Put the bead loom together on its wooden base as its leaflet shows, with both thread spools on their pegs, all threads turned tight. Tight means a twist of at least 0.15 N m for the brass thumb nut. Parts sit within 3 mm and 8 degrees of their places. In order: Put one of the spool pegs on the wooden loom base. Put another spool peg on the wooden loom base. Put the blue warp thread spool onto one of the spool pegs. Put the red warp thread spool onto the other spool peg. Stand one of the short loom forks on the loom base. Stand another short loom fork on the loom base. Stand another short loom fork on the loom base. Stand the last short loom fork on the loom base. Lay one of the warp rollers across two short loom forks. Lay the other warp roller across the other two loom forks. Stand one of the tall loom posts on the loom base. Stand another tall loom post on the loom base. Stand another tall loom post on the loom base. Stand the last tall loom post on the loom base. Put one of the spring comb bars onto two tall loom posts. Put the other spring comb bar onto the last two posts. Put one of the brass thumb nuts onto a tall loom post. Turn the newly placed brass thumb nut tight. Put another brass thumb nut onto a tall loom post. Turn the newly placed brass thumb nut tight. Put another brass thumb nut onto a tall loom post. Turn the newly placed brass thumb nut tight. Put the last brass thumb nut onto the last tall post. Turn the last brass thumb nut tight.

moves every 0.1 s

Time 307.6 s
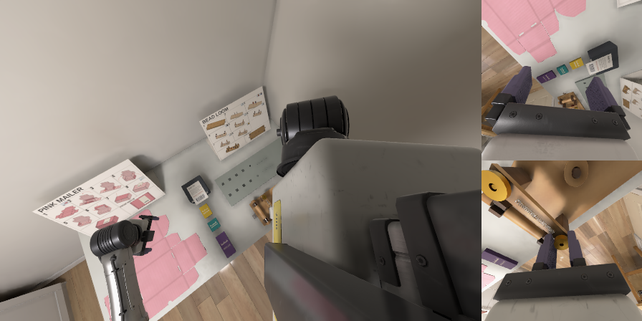C569 R547722260500600500600500497022e566647334 L417668239500600500507500600094e452626166 E414569

R500500500500559500500e536492485
R500500500501559500500
R500500500501559500500
R500500500500559500500
R500500500500559501500
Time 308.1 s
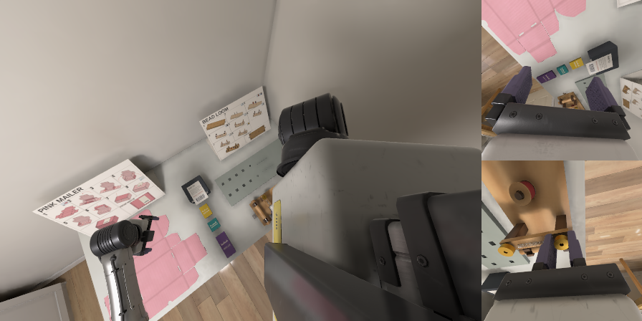C569 R547722260500600500546500411022e585642324 L417668239500600500507500600094e452626166 E414569

R500500500500559501500
R500500500500559500500e534486463
R500500500500559500500
R500500500500558500500
R500500500500559500500e525482448
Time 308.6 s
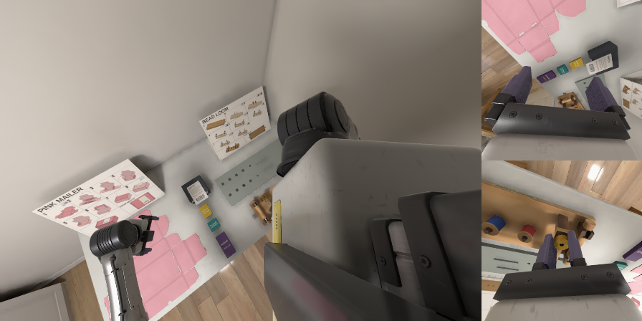C569 R546718261500600500447500415022e601630304 L416664240500600500507500600094e451622166 E414569

R500500500500559500500
R500500500501559500500
R500500500501558500500e510481439
R500500500500555500500
R500500500500535500500
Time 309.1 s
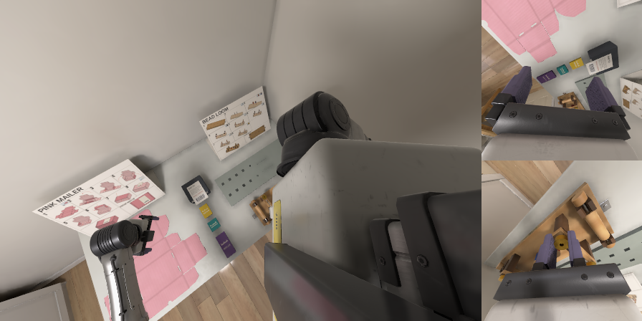C569 R547722260500600500400500500022e609624273 L417668239500600500507500600094e452626166 E414569

R500500500501514500500
hold
hold
R500500500500499500511
hold
hold
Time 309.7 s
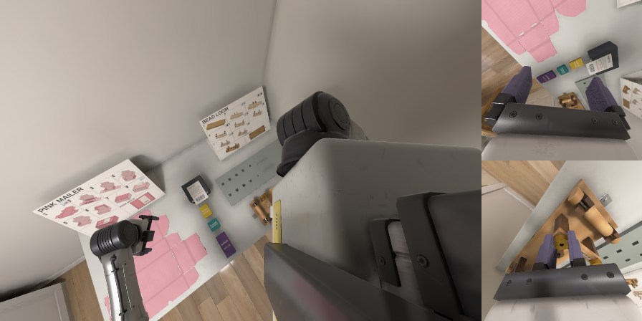C569 R547722260500600500400500505022e609623269 L417668239500600500507500600094e452626166 E414569

hold
hold
hold
R500500500500496500500
R500500500500477500500e501508528
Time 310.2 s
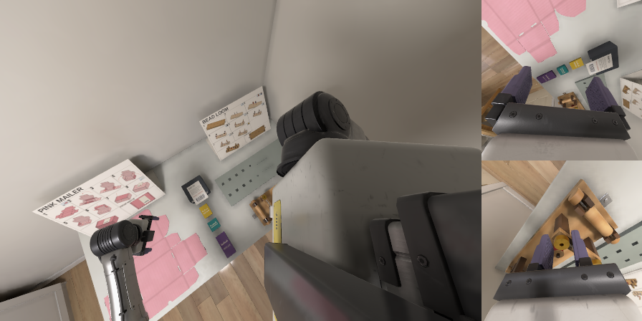C569 R547722260500600500400500503033e609623269 L417668239500600500507500600094e452626166 E414569

R500500500500455500500
R500500501500443500500
R500500500500441500500e487519562
R500500500500441500500
R500500501500441499500
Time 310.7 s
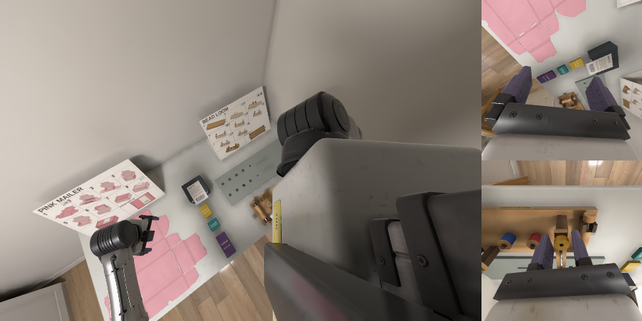C569 R547722260499600501438500422033e605632297 L417668239500600500507500600094e452626166 E414569

R500500500500441499500
R499500500499441499500e467518549
R500500500499441499500
R499500501500441500500
R500500500500441500500
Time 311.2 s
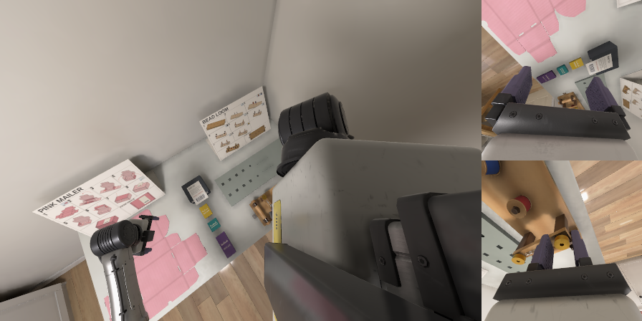C569 R547722260500600500538500407033e589640320 L417668239500600500507500600094e452626166 E414569

R500500500500441500500
R500500500500441499500
R500500500500441499500e458511523
R499500500500441499500
R499500500499441500500
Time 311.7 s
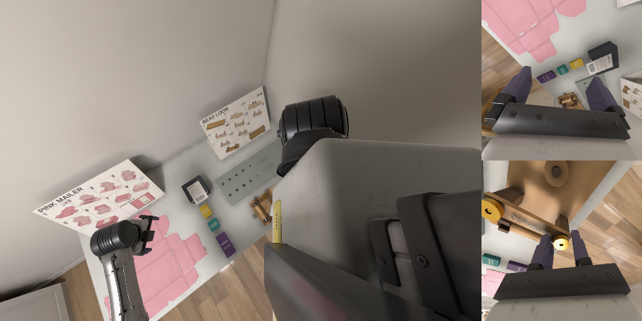C569 R547722260500600501599500487033e568646333 L417668239500600500507500600094e452626166 E414569

R500500499499441499500
R500500500500440500500
R500500499500440500500
R500500500500440500500
R500500500500441499500
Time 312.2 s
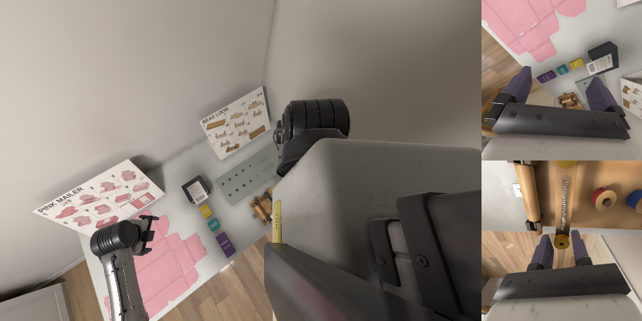C569 R547722260500600500559500581033e549649337 L417668239500600500507500600094e452626166 E414569

R500500500500442499500
R500500499500441500500
R500500500500441500500
R500500500500441500500
R499500500500445499467
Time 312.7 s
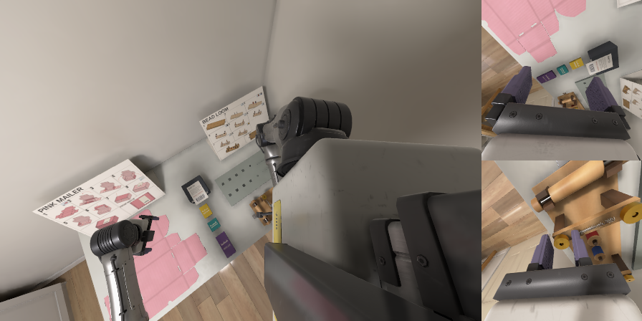C569 R547722260499600500460500592033e529651336 L417668239500600500507500600094e452626166 E414569

R500500500500464499500
R500500500500486500500
R501500500500498500500
R500500500500500500500
hold
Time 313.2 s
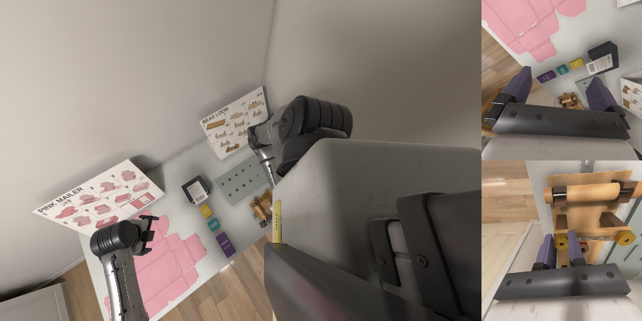C569 R547722260500600500433500574022e523651334 L417668239500600500507500600094e452626166 E414569

R500500500500504500500
R500500500500524500500
R500500500500545500500
R500500500500557500500
R500500500500559501500e537498506
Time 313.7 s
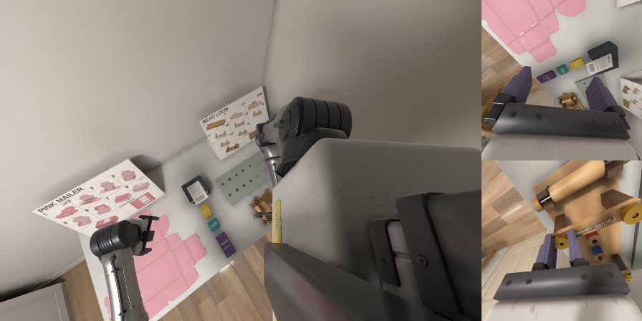C569 R547722260501600500479500598022e533651337 L417668239500600500507500600094e452626166 E414569

R500500500500559501500
R499500500500559500500
R499500500500560500500
R500500500501559500500
R500500500501559500500
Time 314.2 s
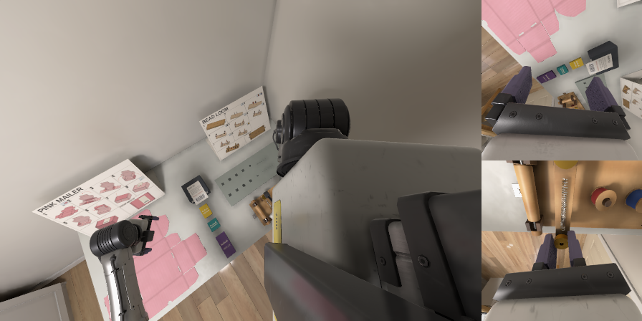C569 R547722260500600500575500566022e553649337 L417667239500600500507500600094e452626166 E414569

R500500500501559500500
R500500501500559500500
R500500501500559500500
R500500501501560500500
R500500500501560500500
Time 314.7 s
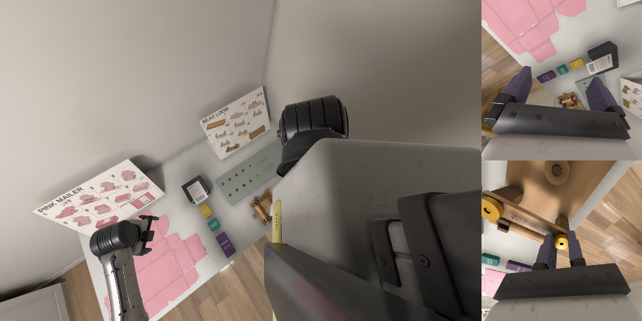C569 R547722260500600499594500467022e573645331 L417667239500600500507500600094e452626166 E414569

R500500500501559500500
R500500500501559500500e536489475
R500500500500559500500
R500500500500559500500
R501500500500559500500
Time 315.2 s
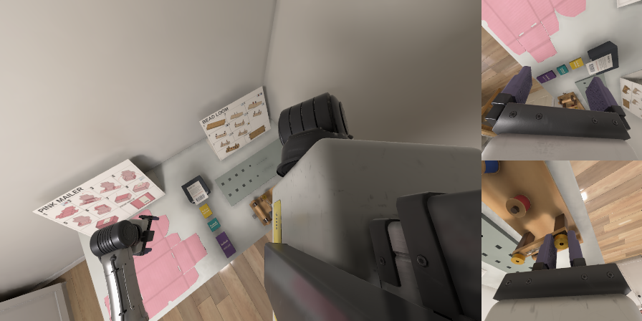C569 R547722260500600500518500402022e592639317 L417668239500600500507500600094e452626166 E414569

R501500500501559500500
R500500500500559500500e529484453
R500500500500559500500
R500500500500559500500
R500500499500559500500e516482441
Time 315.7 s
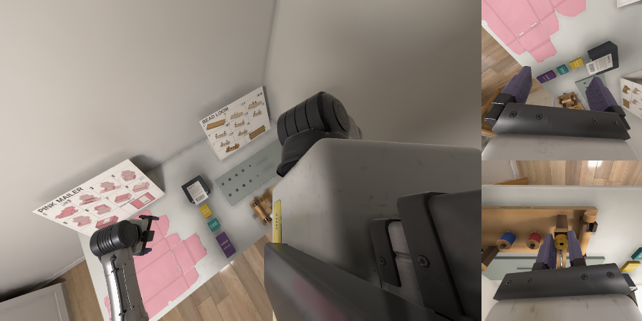C569 R547722260500600500423500436022e607630292 L417667239500600500507500600094e452626166 E414569

R500500500500559500500
R500500500500555500500
R500500500500536499500
R500500499501515499500
R500500500500502500500
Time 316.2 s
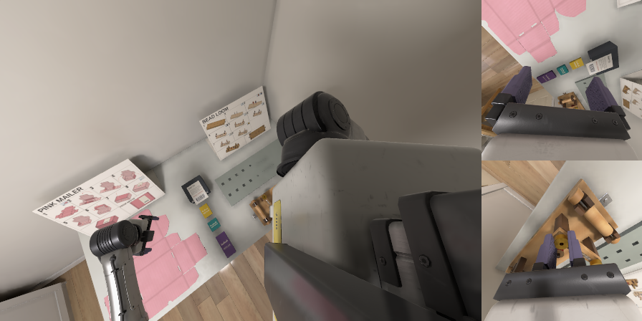C569 R546718261500600500400500505022e608619270 L416664240500600500507500600094e451622166 E414569

hold
hold
R500500499500500500511
Re499501503
hold
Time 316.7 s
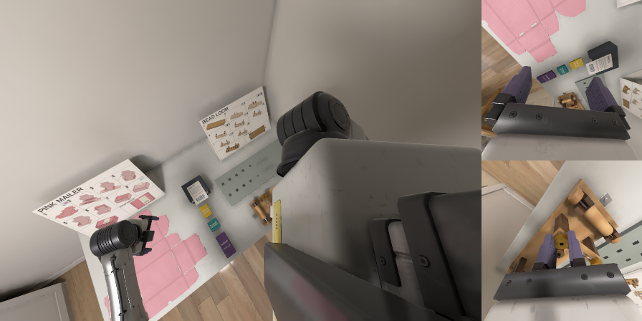C569 R547722260500600500400500505023e609623269 L417667239500600500507500600094e452626166 E414569

hold
hold
hold
R500500501500496500500
R499500500500476500500
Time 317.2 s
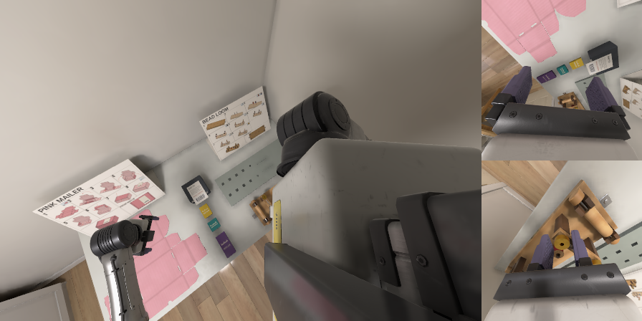C569 R547722260500600500400500501033e609623271 L417668239500600500507500600094e452626166 E414569

R499500500500455500500
R499500501501443500500e493519562
R500500501500441500500
R500500500500440500500
R500500500500441499500
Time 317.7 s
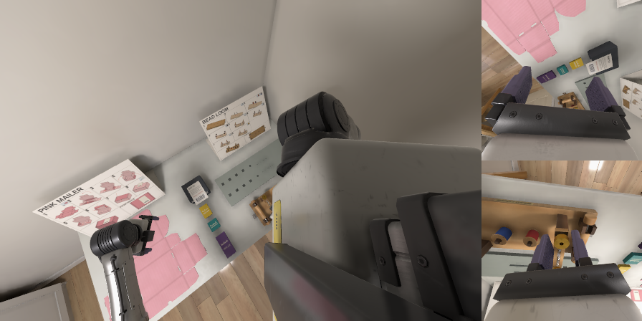C569 R547722260499600501447500415033e605632298 L417668239500600500507500600094e452626166 E414569

R500500499500441499500e471518552
R500500500500441499500
R500500501500441500500
R500500500499441499500
R500500500499441499500
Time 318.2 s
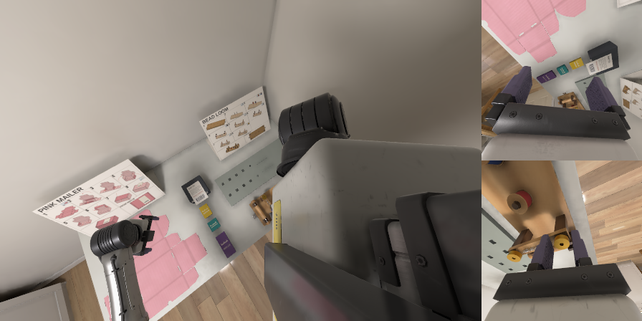C569 R547722260500600500548500412033e588640321 L417668239500600500507500600094e452626166 E414569

R499500500500441500500
R500500499500441500500
R500500500500441499500e458511522
R500500500500441499500
R499500500500441500500
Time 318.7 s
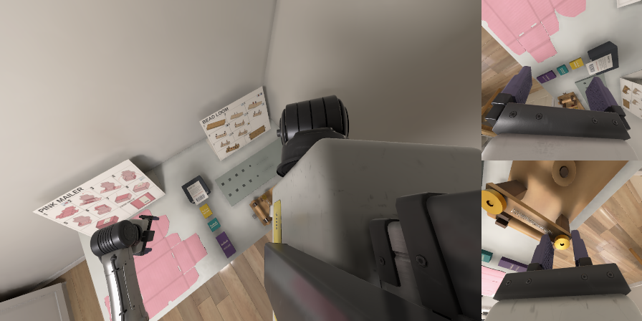C569 R547722260500600501600500498033e568646333 L417668239500600500507500600094e452626166 E414569

R500500499499441499500
R500500500500441499500
R500500500500441500500
R500500500500441500500
R500500500500440499500
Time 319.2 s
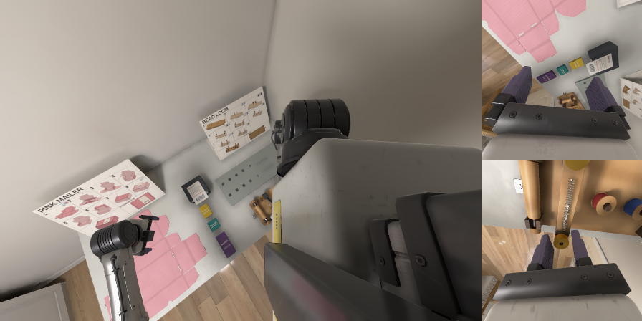C569 R547722260500600501551500586033e549649337 L417668239500600500507500600094e452626166 E414569

R499500500500440499500
R500500499500441499500
R500500500500441500500
R500500499499441500500
R500500500500445499467
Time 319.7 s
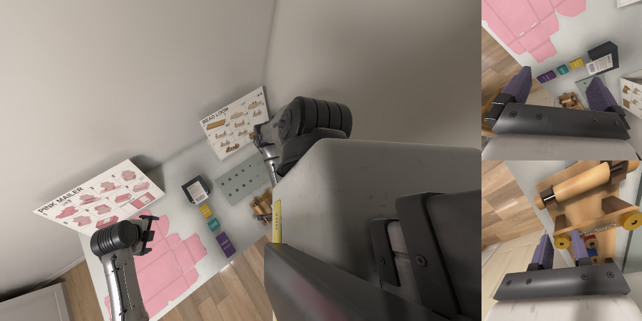C569 R547722260500600500450500587033e529651336 L417668239500600500507500600094e452626166 E414569

R500500500500465499500
R500500500500486500500
hold
R500500500500500500500
hold
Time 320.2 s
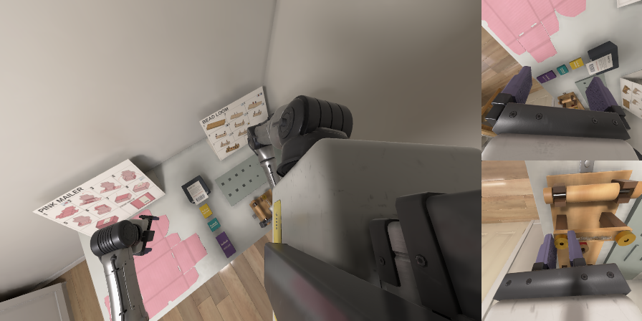C569 R547722260500600500433500574022e522651334 L417668239500600500507500600094e452626166 E414569

R500500500500504500500
R500500500500524500500
R500500500500545500500
R500500500500557500500
R500500500500559500500e537498506
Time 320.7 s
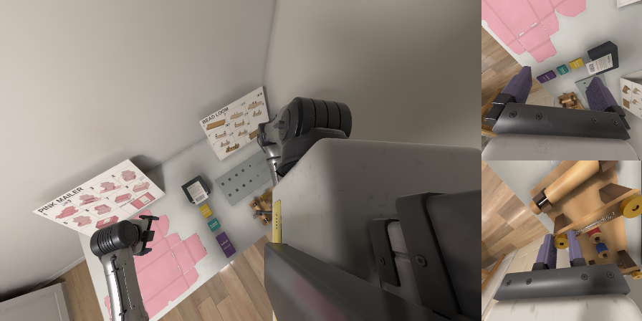C569 R547722260500600500490500599022e533651336 L417668239500600500507500600094e452626166 E414569

R500500500500559500500
R500500500500559500500
R500500500500559501500
R500500500501559501500
R500500500501559500500
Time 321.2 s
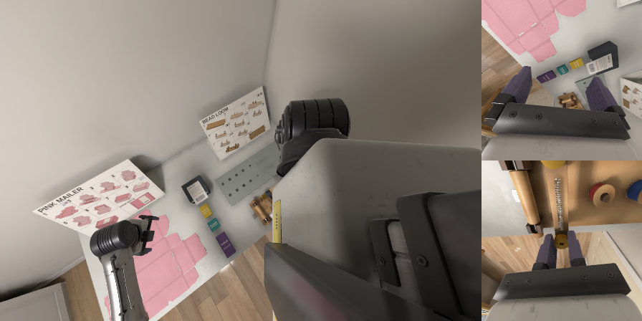C569 R547722260500600500581500558022e553649337 L417668239500600500507500600094e452626166 E414569

R499500500500560500500
R500500501500559500500
R500500500500560500500
R500500500501559500500
R500500500501559500500e536491482
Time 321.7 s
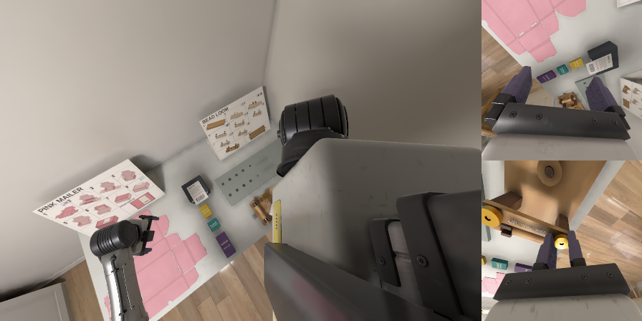C569 R547722260500600500590500457022e573645331 L417668239500600500507500600094e452626166 E414569

R500500500500559500500
R500500501500559500500
R500500500501559500500
R500500500501559500500
R500500500500560500500
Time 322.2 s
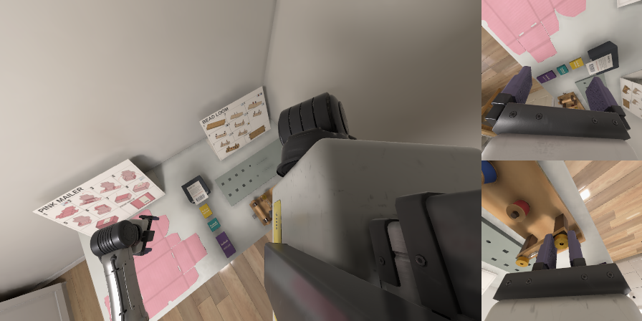C569 R547722260500600500507500400022e592639317 L417668239500600500507500600094e452626166 E414569

R500500500500559500500e532485459
R500500500500559500500
R500500500500559500500
R500500500500559500500e522482444
R500500500501559500500
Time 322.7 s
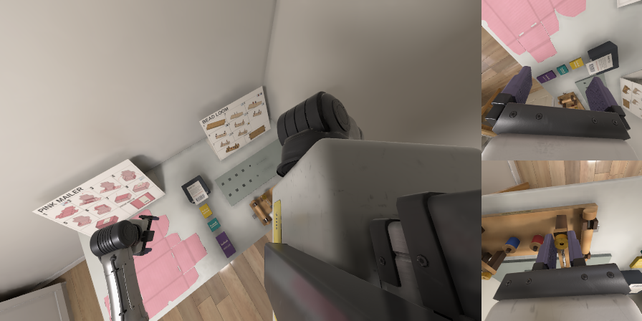C569 R547722260500600500417500445022e607630293 L417668239500600500507500600094e452626166 E414569

R500500500500559500500e510482439
R500500500500555500500
R500500500500535500500
R500500500500514500500
hold
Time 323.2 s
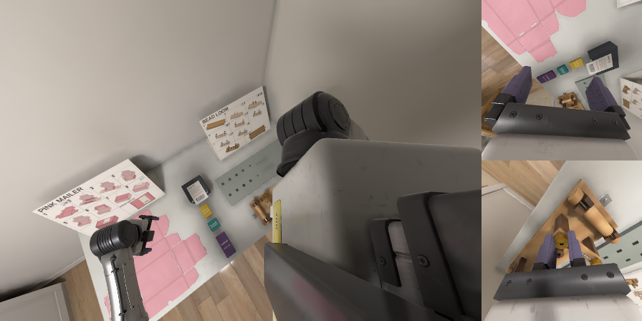C569 R547722260500600500400500505022e609623270 L417667239500600500507500600094e452626166 E414569

hold
R500500500501500499511
hold
R500500500500500500500
hold
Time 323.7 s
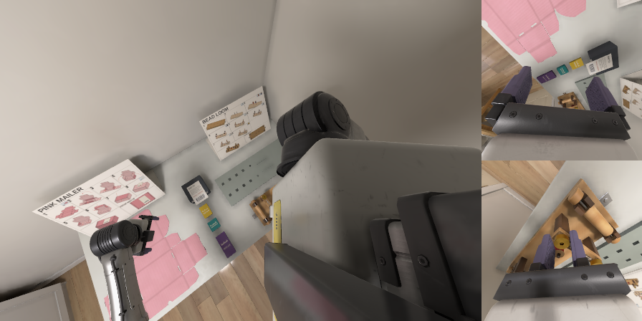C569 R547722260500600500400500505033e609623270 L417667239500600500507500600094e452626166 E414569

hold
hold
R500500500500496500500
R500500499500476500500e500508528
R500500500500455500500
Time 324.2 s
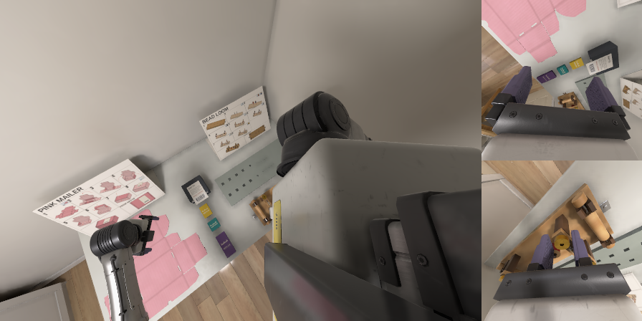C569 R547722260500600500401500484033e609624274 L417667239500600500507500600094e452626166 E414569

R500500501500443500500e492519563
R500500500500440500500
R500500500500440500500
R500500500500441499500e475519556
R500500500500441499500
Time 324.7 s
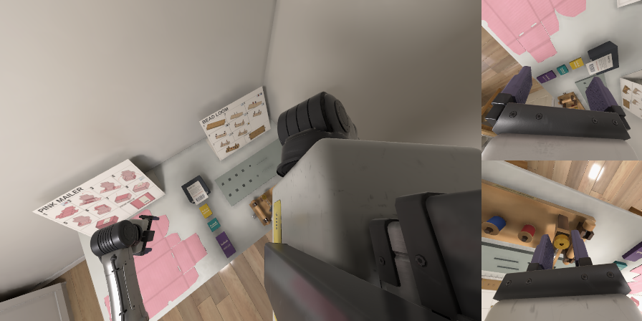C569 R547722260500600501465501406033e602634304 L417668239500600500507500600094e452626166 E414569

R499500501500441500500
R500500500499441500500
R500500500499441499500
R500500500500441499500
R499500500500441500500e460514529
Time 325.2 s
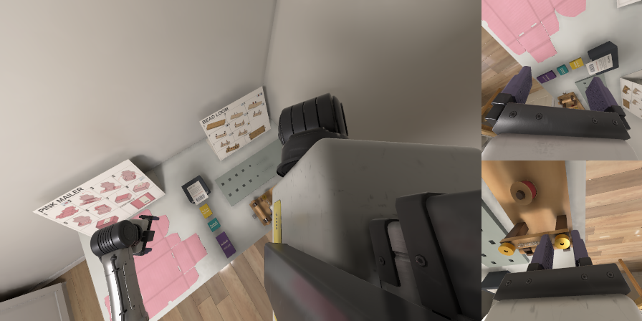C569 R547722260500600500565500424033e584642324 L417668239500600500507500600094e452626166 E414569

R500500499500441500500
R499500500500441500500
R500500499500441499500
R500500500500441499500
R500500500500441499500
